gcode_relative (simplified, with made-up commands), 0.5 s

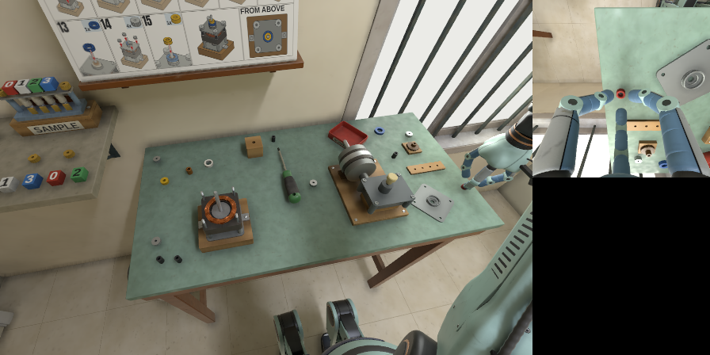R 314 -418 38, 0 0 -100, 51 86 0, 25, tips 0 -21 146, 18 10 147, -18 10 146. Base. Camera 54 196 571, 57 -12 -81, -20 -98 0

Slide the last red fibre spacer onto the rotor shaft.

G91 G1 X0.2 Y-0.8 Z-22.6 A0.0 B0.0 C0.0 S25.5
